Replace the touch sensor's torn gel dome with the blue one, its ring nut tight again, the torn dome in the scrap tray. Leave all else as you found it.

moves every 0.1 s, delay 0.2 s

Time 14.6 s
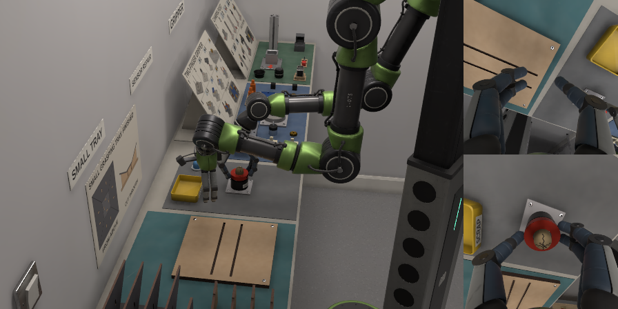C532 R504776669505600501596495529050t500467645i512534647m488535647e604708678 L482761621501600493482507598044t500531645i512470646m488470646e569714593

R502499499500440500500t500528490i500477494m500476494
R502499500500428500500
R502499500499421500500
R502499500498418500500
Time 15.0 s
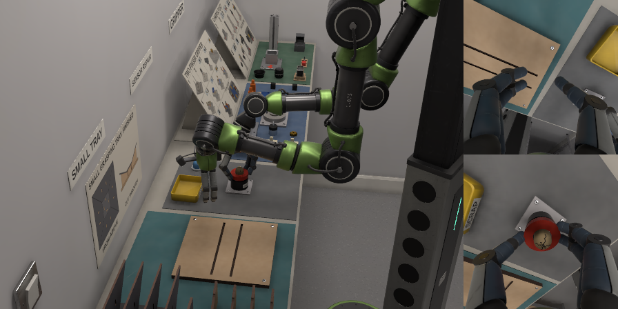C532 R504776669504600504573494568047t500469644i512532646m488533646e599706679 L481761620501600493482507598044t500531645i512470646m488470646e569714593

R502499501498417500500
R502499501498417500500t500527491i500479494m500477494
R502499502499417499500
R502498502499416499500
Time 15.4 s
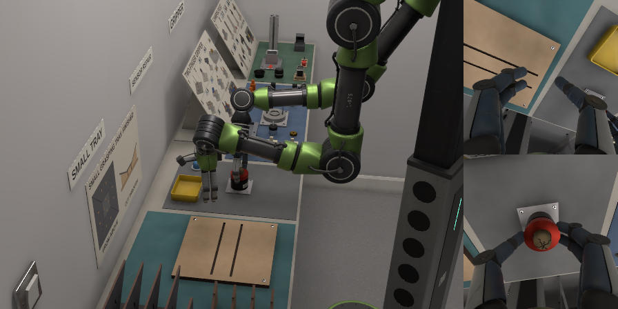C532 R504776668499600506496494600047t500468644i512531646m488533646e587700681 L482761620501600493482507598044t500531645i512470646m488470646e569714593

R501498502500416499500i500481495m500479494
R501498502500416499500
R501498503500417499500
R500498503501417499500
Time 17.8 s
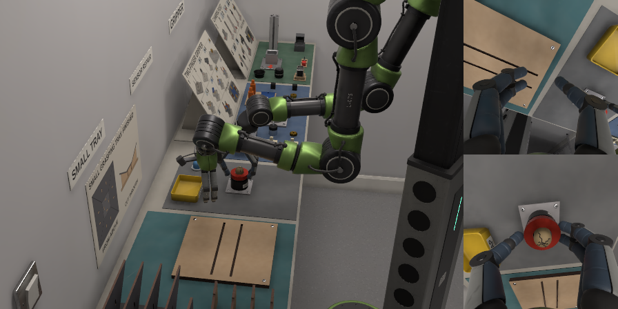C532 R504776669504600500599496486060t500461645i512538647m488538647e604708676 L482761620501600493482507598044t500531645i512470646m488470646e569714592

R502499500500508500500t500499500
R502499501500522500500
R502499501500540499500
R502499501500558500500
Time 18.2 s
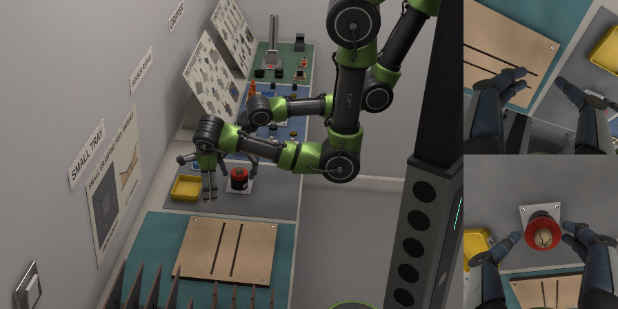C532 R504776669504600499598496483067t500458645i512542647m488542647e604708675 L482761621501600493482507598044t500531645i512470646m488470646e569714593

R501499501500571500500
R501499501501579501500
R500498501501582501500
R500498501502583500500
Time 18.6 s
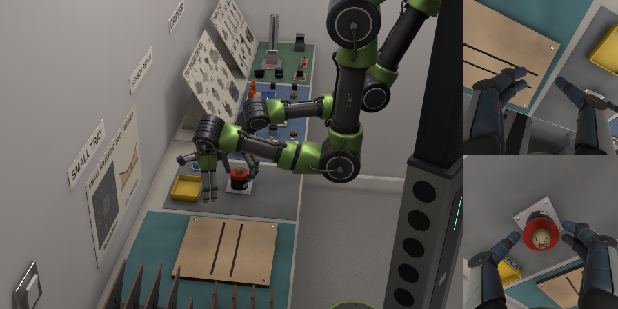C532 R505776669505600495572493431067t500458645i512542647m488542647e598706673 L482761620501600493482507598044t500531645i512470646m488470646e569714593

R501498501502583500500
R502498501502583499500
R502498501501583499500
R503497501500583498500
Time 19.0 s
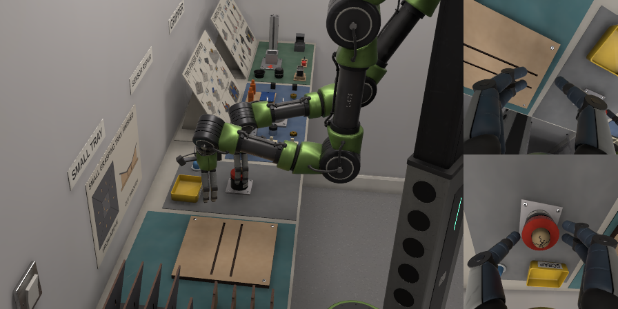C532 R504776669499600494492494401067t500458645i512542647m488542647e584698670 L482761620501600493482507598044t500531645i512470646m488470646e569714593

R503497501500583498500
R503497501500583498500
R503498500500583498500
R503498500499583499500
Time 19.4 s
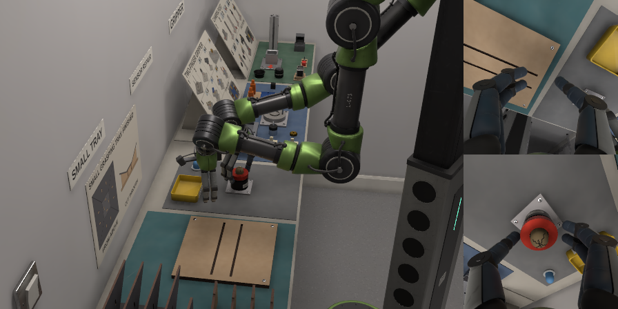C532 R504776669495600497418494443067t500458645i512542647m488542647e572688671 L482761621501600493482507598044t500531645i512470646m488470646e569714593

R503498499499583499500
R503499499498583500500
R503499499498583500500
R502499499498583500500
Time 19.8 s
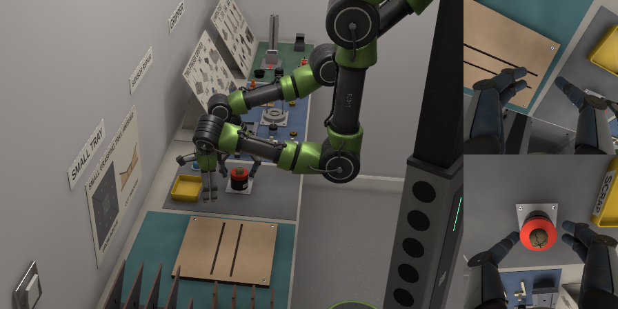C532 R504776669494600503404494528067t500458645i512542647m488542647e572688677 L482761621501600493482507598044t500531645i512470646m488470646e569714593

R502498499498583500500
R502498499498583500500
R502498499498583501500
R501499499498584502500
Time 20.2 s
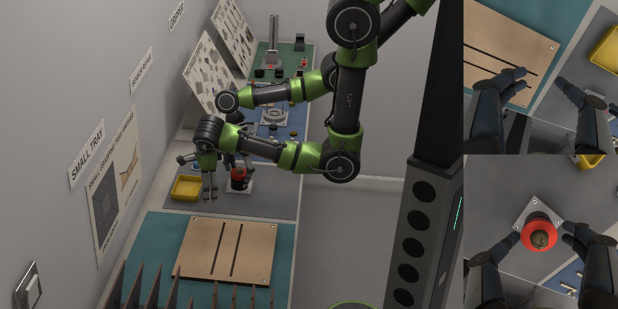C532 R504776669498600506461493592067t500458645i512542647m488542647e583698680 L482761621501600493482507598044t500531645i512470646m488470646e569714593

R501499499499584502500
R501499499499583502500
R500498499499578502500
R499498498499568503500
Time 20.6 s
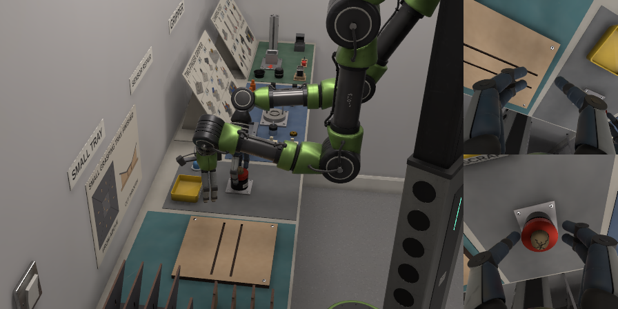C532 R504776669504600506547493588067t500458645i512542647m488542647e597706680 L482761620501600493482507598044t500531645i512470646m488470646e569714593

R498498499500551503500t500509500i500492500m500492500
R499498499500532503500t500512500i500488500m500488500
Rt500511500i500488500m500488500
Rt500507499i500494499m500494499
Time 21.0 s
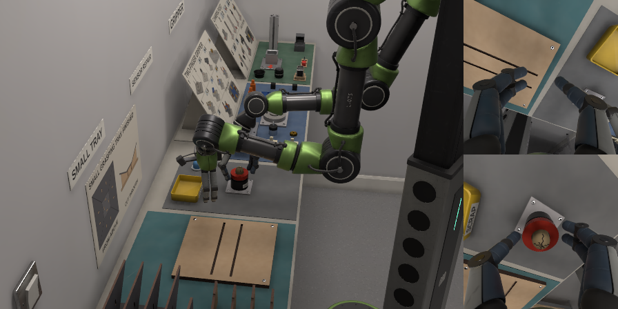C532 R504776669506600502593494537060t500462645i512538647m488539647e603708678 L482761620501600493482507598044t500531645i512470646m488470646e569714593

R501499500500494501500t500515496i500489498m500488498
R501499499500479500500t500526491i500481495m500480495
R502499500500461500500t500528490i500479494m500478494
R502499500500443500500t500529490i500476494m500476494
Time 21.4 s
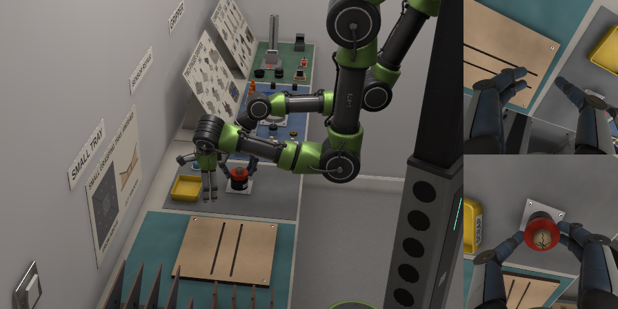C532 R504776669504600501595495532048t500468645i512533647m488533647e604708678 L482761621501600493482507598044t500531645i512470646m488470646e569714593

R502499500500431500500t500527491i500477494
R502499500499422500500i500478494m500477494
R502498501499419500500m500478494
R502498501498417500500
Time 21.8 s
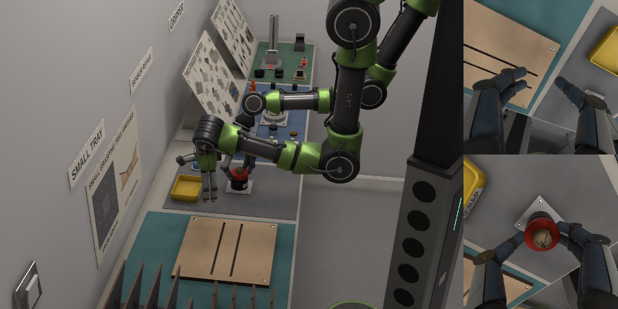C532 R504776669504600505562494578047t500468645i512532646m488532646e597706680 L481761620501600493482507598044t500531645i512470646m488470646e569714593

R502498501498416500500t500526492i500480495m500479495
R502498502498416499500
R501498502499416499500m500480495
R501498502499417499500i500481495
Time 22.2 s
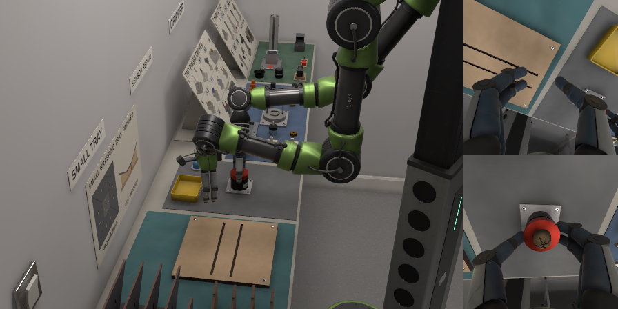C532 R504776669498600506479494598047t500468645i512531646m488532646e584698680 L482761620501600493482507598044t500531645i512470646m488470646e569714593

R501498502500417499500m500481495
R501498502500417499500
R501498502501416499500
R500498503501416499500
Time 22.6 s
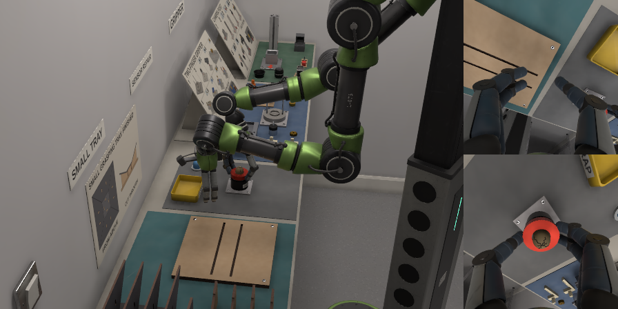C532 R505776669494600502411494545047t500467645i512531646m488531646e572688677 L482761620501600493482507598044t500531645i512470646m488470646e569714593

R500498502501416499500
R499498502501416500500
R499498502501416500500
R499498502502416501500
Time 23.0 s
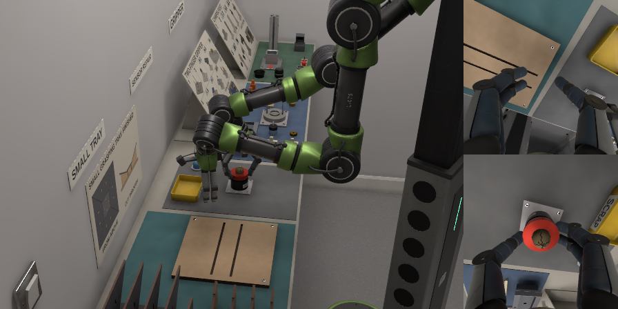C532 R505776669495600497409494459047t500467645i512531646m488531646e572688672 L482761621501600493482507598044t500531645i512470646m488470646e569714593

R499498502502416501500
R499498501502416501500
R498498501501416501500
R498498500501416501500
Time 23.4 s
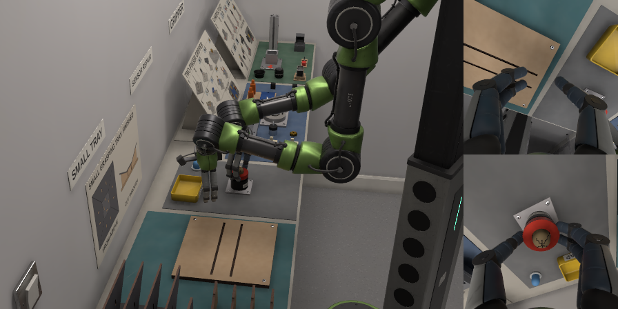C532 R505776669499600494474494404047t500467645i512531646m488531646e584698670 L482761621501600493482507598044t500531645i512470646m488470646e569714593

R499498500501417502500
R499498500500418502500
R499498500500422503500t500517496i500488498m500488498
R499498500500431503500t500503500i500498500m500498500
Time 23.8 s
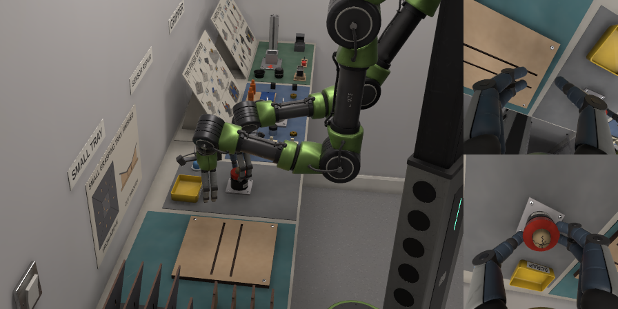C532 R505776669505600495558493419047t500467645i512531646m488531646e598705673 L482761621501600493482507598044t500531645i512470646m488470646e569714593

R499498500500446503500t500499500i500501500m500501500
R499499500500466502500t500497500i500502500m500502500
R499499500500482502500t500497500i500503500m500503500
Rt500494500i500506500m500506500
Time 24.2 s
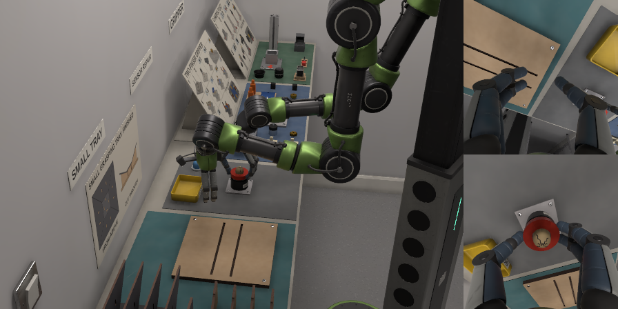C532 R504776669506600499597494477051t500466645i512533647m488533647e604708675 L482761621501600493482507598044t500531645i512470646m488470646e569714593

Rt500493500i500508499m500508499
hold
Ri500503500m500503500
R503499500500506500500
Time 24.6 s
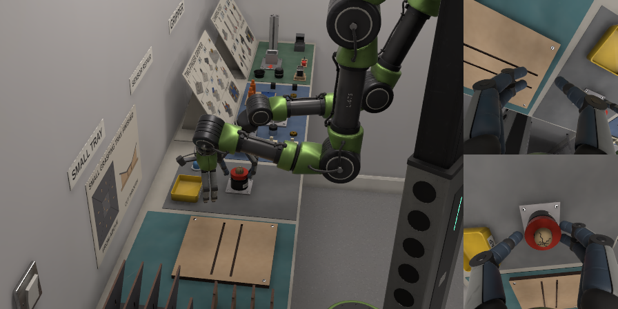C532 R504776669504600500599496487064t500459645i512540647m488540646e604708676 L482761620501600493482507598044t500531645i512470646m488470646e569714593

R503499500500519500500
R503499500500537499500t500500501
R502500500500555500500
R501499501500569500500
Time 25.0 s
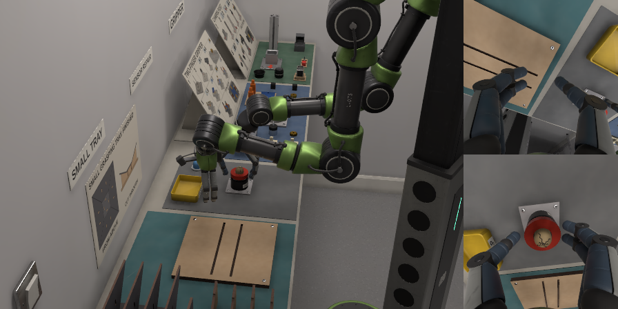C532 R504776669505600499597495477067t500458645i512542647m488542647e604708675 L482761621501600493482507598044t500531645i512470646m488470646e569714593

R500499501501577501500
R500498501501581501500
R500498501502582501500
R501498501502582500500
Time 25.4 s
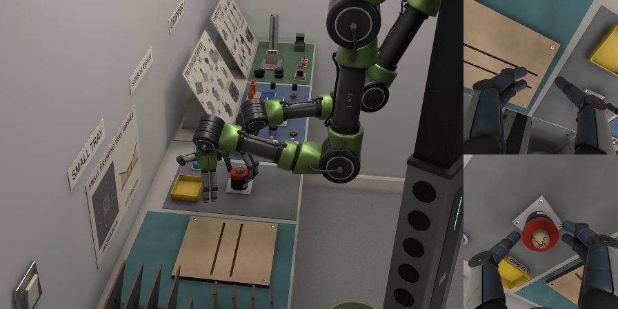C532 R505776669504600495559494419067t500458646i512542647m488542647e596704672 L482761620501600493482507598044t500531645i512470646m488470646e569714593

R501498501501582499500
R502498502501579499500
R502497502501570499500
R503497501501555498500t500507500i500493500m500493500
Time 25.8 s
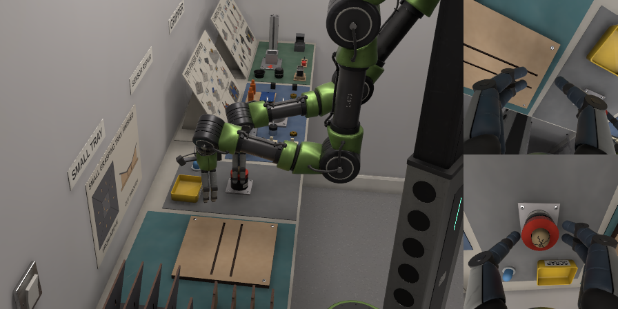C532 R504776669498600494476494403067t500458646i512542647m488542647e582696670 L482761620501600493482507598044t500531645i512470646m488470646e569714593

R503497501500536499500t500512500i500488500m500488500
R503498501500520499500i500488500m500488500
Rt500505499i500496500m500496500
Rt500513496i500492498m500493498
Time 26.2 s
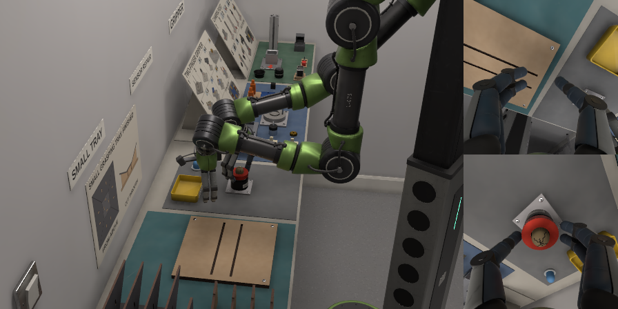C532 R504776669496600497427495432053t500465646i512534647m488534647e575690671 L482761621501600493482507598044t500531645i512470646m488470646e569714593

Rt500524492i500483496m500485496
R501499499t500527490i500480494m500481494
Rt500528490i500476493m500477494
hold
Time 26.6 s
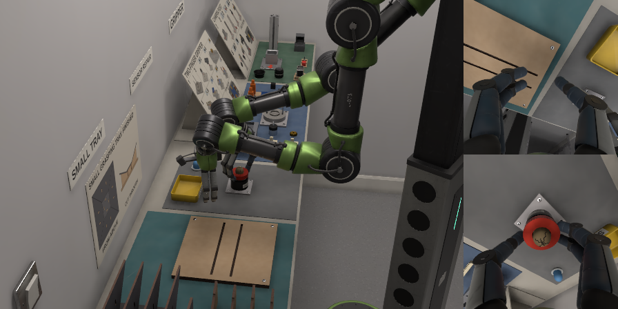C532 R505776670497600497424495436047t500468644i512533646m488532646e574690671 L482761621501600493482507598044t500531645i512470646m488470646e569714593

R501498499500494500500t500527491i500477494m500478494
R501497500500480500500
R501497500500463500500
R500497500500444500500
R500497500500430501500
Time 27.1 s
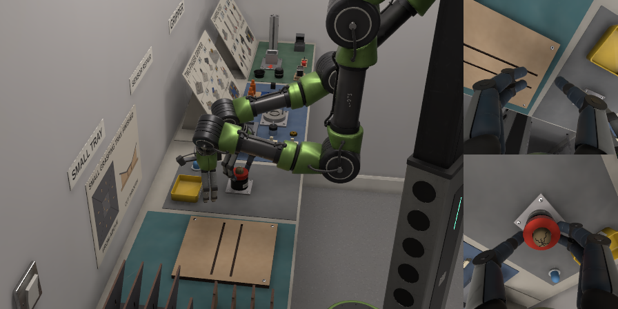C532 R505776670497600496435495425047t500468644i512533646m488531646e576692670 L482761621501600493482507598044t500531645i512470646m488470646e569714593

R500497500500422501500
R500497499500418501500t500527492m500479495
R500496499501417501500
R500496499501416501500
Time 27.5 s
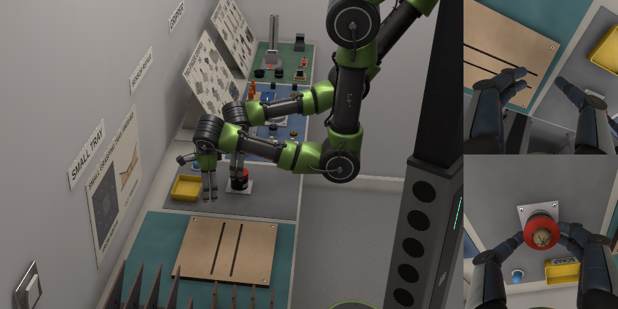C532 R504776669501600494505494400047t500468644i512533646m488531646e588700670 L482761621501600493482507598044t500531645i512470646m488470646e569714593

R501496499501416501500
R501496499501420502500
R501495499500429503500t500526492i500479495m500480495
R500495500500444503500m500481495
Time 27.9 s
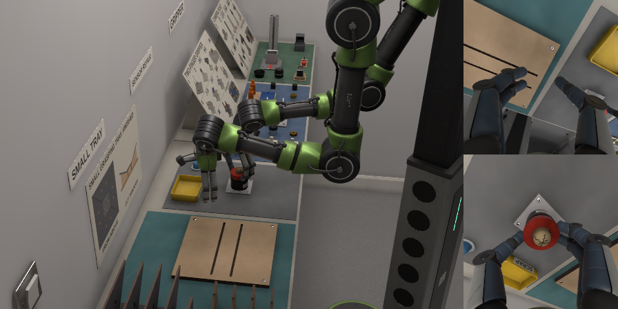C532 R504776669506600497580493441047t500468645i512532646m488531646e600706673 L481761621501600493482507598044t500531645i512470646m488470646e569714593

R500497501500464502500
R499498501500482502500t500525493
hold
hold
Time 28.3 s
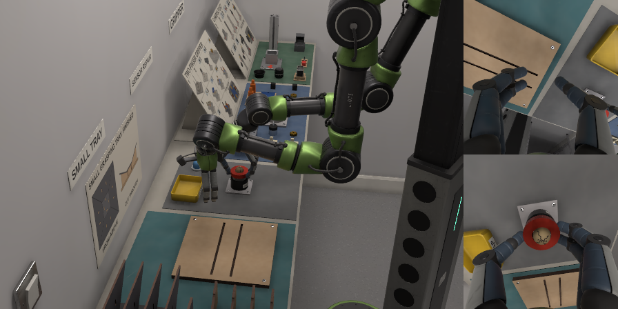C532 R504775669505600500599495485047t500468645i512532646m488531646e604708676 L482761620501600493482507598044t500531645i512470646m488470646e569714593

hold
hold
R502495500
R502490500
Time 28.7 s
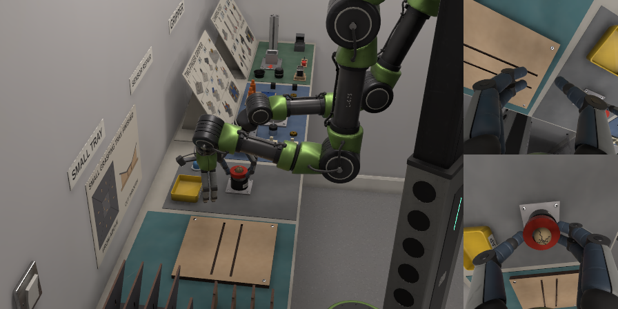C532 R504775669505600500599495487047t500468645i512532646m488531646e604708676 L482761620501600493482507598044t500531645i512470646m488470646e569714593

R502483500
R502477501
R504472502
R508471506500502500500 L502499502
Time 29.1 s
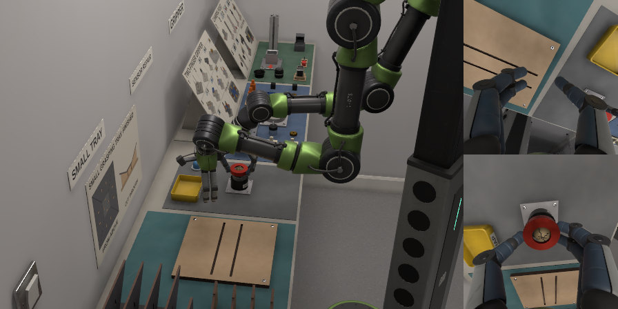C532 R504771669504600499599496487047t500468645i512532646m488531646e605709676 L482761621501600493482507598044t500531645i512470646m488470646e569714593

R521474516500506500500 L506499510500502500500t500496500i500503500m500503500
R537480527500511500500 L512499522500506500500t500498500i500502500m500502500
R555487541500517499500 L521499541500511500500t500495499i500504499m500504499
R568493551500521499500 L530499559500515500500t500500501i500500501m500500501
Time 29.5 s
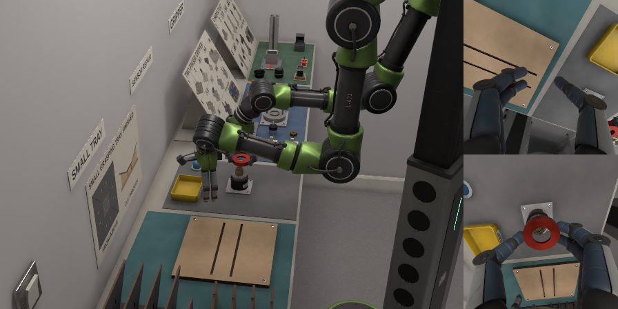C532 R508763673504600499598496482047t500468645i512532646m488531646e610710677 L482761623501600493484507598040t500529645i512472646m488472646e569714592

R576497557500523499500 L538500575500519500500t500497500i500502500m500502500
R578499559500524500500 L542501584501521500500t500501500i500500501m500500501
R572499554500522500500 L542504586501522500500
R563499547501520500500 L540505581501521500500t500501500
